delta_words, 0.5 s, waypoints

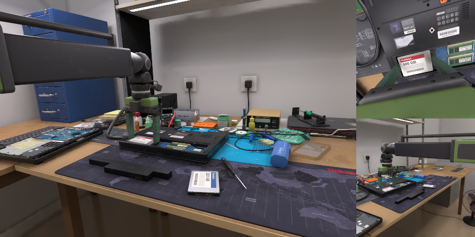R -136 228 728, -3 100 2, 88 4 -48, 101. Camera 272, -1 22 98, 100 5 0

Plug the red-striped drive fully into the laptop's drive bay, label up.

R left 1 up 3 away 1 open 4
